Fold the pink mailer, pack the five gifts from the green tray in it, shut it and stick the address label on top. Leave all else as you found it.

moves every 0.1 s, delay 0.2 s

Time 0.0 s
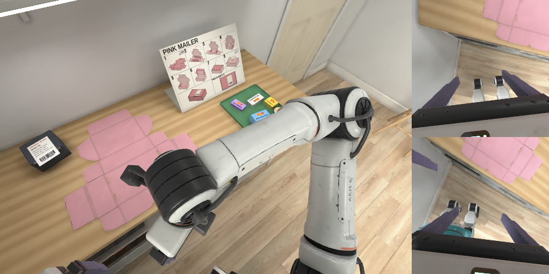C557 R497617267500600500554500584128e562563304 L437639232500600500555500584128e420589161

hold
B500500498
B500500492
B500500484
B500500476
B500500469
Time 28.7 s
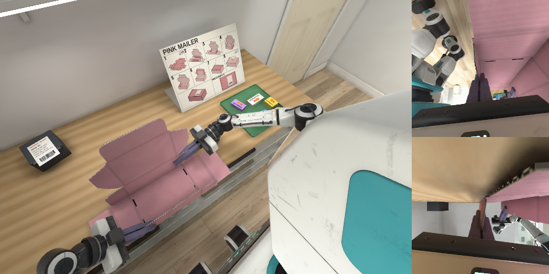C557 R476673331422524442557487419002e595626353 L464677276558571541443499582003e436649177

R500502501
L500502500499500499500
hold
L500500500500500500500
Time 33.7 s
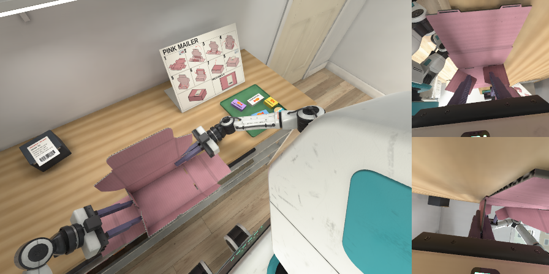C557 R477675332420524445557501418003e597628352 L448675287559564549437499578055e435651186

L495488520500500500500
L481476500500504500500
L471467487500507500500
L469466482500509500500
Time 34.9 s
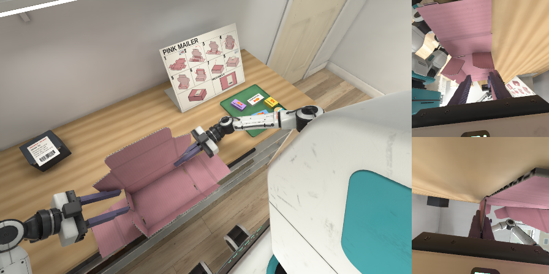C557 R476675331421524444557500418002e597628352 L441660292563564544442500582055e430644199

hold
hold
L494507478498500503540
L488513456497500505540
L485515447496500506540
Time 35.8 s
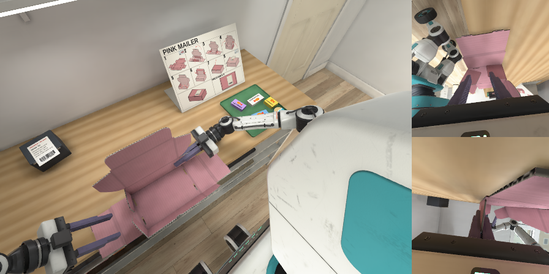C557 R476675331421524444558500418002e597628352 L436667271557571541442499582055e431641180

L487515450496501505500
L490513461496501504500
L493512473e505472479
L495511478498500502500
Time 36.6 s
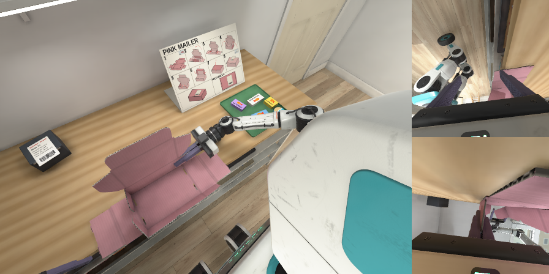C557 R476675331421524444558500418002e596628352 L428678237547581534442499582115e437618152

L522520516508500487500
L522499517507500489500
L516483514505500492500
L510473512504500496500
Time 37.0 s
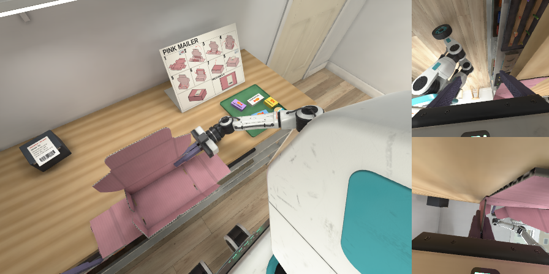C557 R476675331421524444558500418002e597628352 L433691239558571541442500582115e439630153

L507468512503500499500
L505467516504498502500
L505469522506497503500
L509474526509496505500
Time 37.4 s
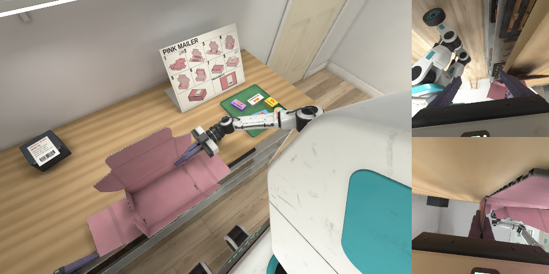C557 R477675331421524444558500418002e597628352 L438681245562564545442499581115e439630153

L515479530512494507500
L520486529514492507500
L522490526516491505500
L523493523516492504500
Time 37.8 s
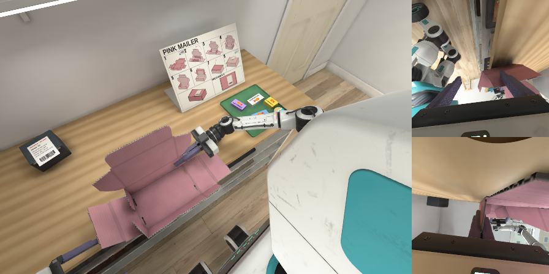C557 R477675331421523444558499418002e596628352 L442669256553563557437484576115e440627151

L524495522516492504500
L523497523515492505500
L521500524513492505500
L510501527508493505500
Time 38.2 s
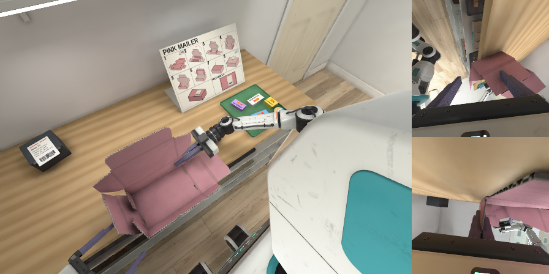C557 R477675331421524444558500418002e596628352 L450666266541553574431465563115e452639145

L495501531502494506500e481502517
R500502500 L491500527498500508500e471496523
L499499517497508509500e474495522
L506500510494511509500e475493524
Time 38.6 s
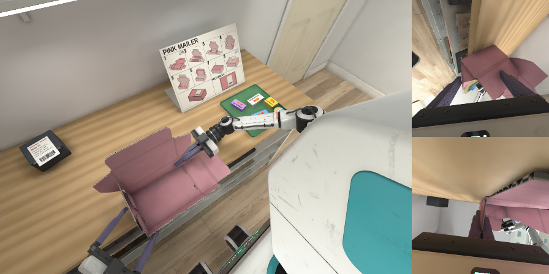C557 R477675331421524444558500418002e596628352 L455666279526544586428449548115e453644148

L508502509490510507500
L507504510486507505500
L507506510484505504500
L506507509483503503500
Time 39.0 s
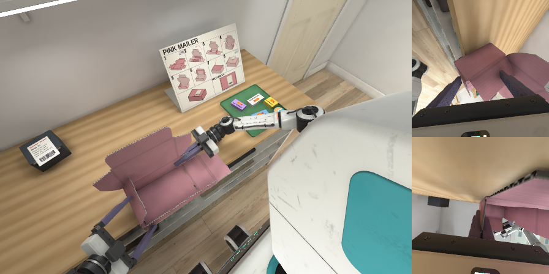C557 R477675331420524445557500418002e597628352 L456666285531556577442447561115e441642159

L505508507482501503500
L504510506481500503500
L503511505481499503500
L502511503482499503500
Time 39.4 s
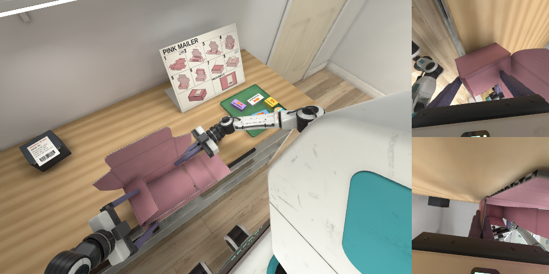C557 R477675332420524445557500418002e597628352 L459668288531575559447462576115e433644178

L501512502482499504500
L499512500481498505500
L498511498482497507500
L496510497483497509500e499489534
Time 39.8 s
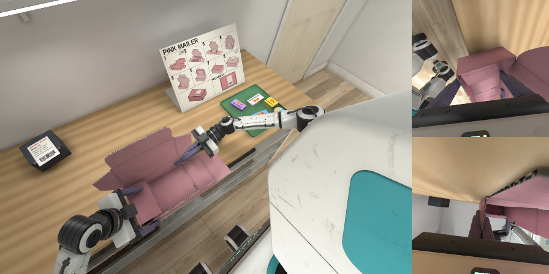C557 R476675331420525445557500418002e597628352 L459671290525589538448479583115e429644198

L496510496484496510500e498485531
L496509494487497510500e497482524
L497507491489501510500e496481517
L499505487492506508500e495481509
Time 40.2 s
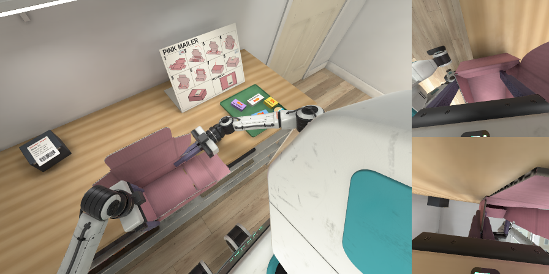C557 R476675331420525445557500418002e597628352 L458676289513598515445494583115e428639213

L500503483494512505500e493483499
L499501483497516503500e492484492
L496501487499518501500e492484489
L495501490499518500500e493487488
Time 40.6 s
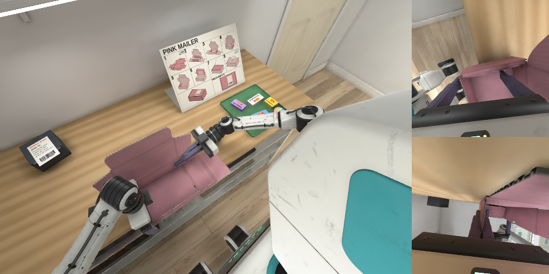C557 R476675331420525445557500418002e597628352 L458678285502600502451499587115e426631217

L494501491499518499500
L494501493500518500500
L493501494500518500500
L492501496499518500500
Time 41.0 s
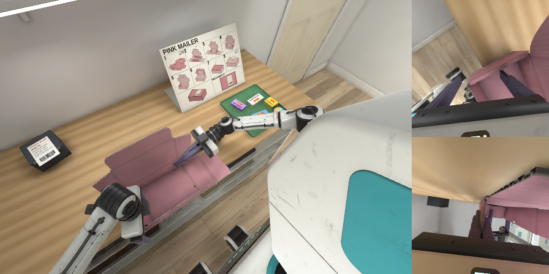C557 R476675331421525444557500418002e596628352 L456678279500600500480500598115e423626213

L490501499499517500500
L490502501500517500500
L490502501500518500500
L490502500500518500500
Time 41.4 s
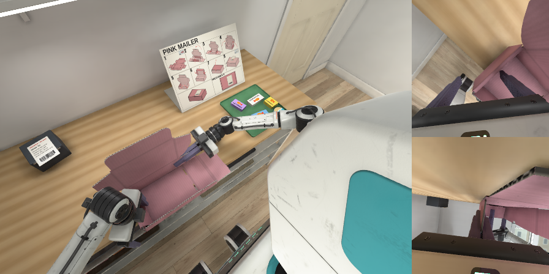C557 R476675331421525444558500418002e596628352 L453679277500600500508500600115e423625209

L490501500499517501500
L491501502499517501500
L491501504500518500500
L491502505500518500500
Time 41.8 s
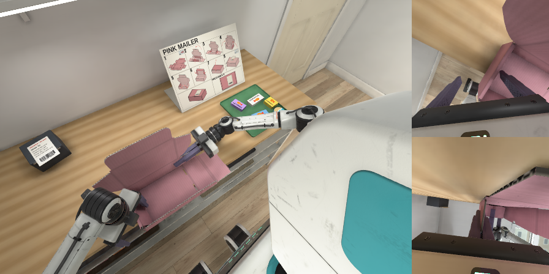C557 R476675331421525444558500418002e596628352 L448679277501600500535499594115e422624208

L491502505500517501500
L492502506500517501500
L492502506500518500500
L491502507500518500500
